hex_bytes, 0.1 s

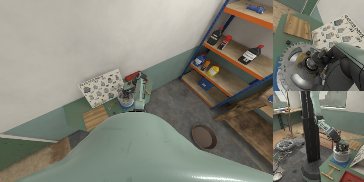R -81 847 506, 0 100 0, -100 0 2, 5, tips 22 39 129, 24 73 131, 8 52 89, -13 48 80. Base. Head -3 58. Camera 992, 0 85 53, 100 0 0

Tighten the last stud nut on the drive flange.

8087FD7FE7FD7FC811FE87FF83B8018007D0801800800800800800800800800800800800
